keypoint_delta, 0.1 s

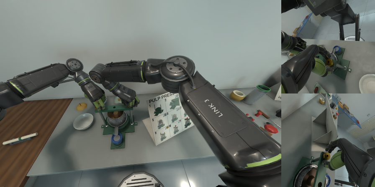R -61 399 344, 0 100 0, 100 0 -10, 36, tips 15 21 124, 24 72 125, 7 72 125, -10 40 65, -22 40 58. L -235 403 327, 0 100 -1, -80 1 60, 36, tips 15 -21 124, 24 -72 125, 6 -72 125, -10 -41 64, -21 -38 58. Base. Camera 623, 0 68 73, 100 0 0

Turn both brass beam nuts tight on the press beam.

R501501501495499490505499508t500500500i500500500m500500500r500500501l501500501 L500500500500500491501500509t500500500i500500500m500500500r500500502l500500500 B500500500
